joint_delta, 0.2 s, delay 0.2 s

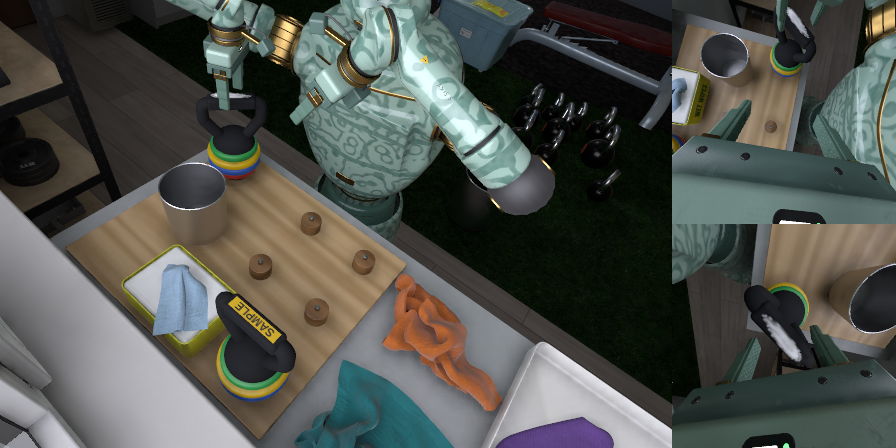R joints 145 59 -87 133 -96 126 104, 358 -224 243, 0 0 -100, 94 34 0, 70. L joints 130 28 -65 111 155 -98 28, 386 -3 336, -7 -52 -85, -99 12 0, 87. Torso joints 150. Base. Camera 941 296 782, -59 -22 -77, -51 85 15

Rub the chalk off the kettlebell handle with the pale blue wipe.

R538399457372457532285497 L499500500501499501500500 B500500500
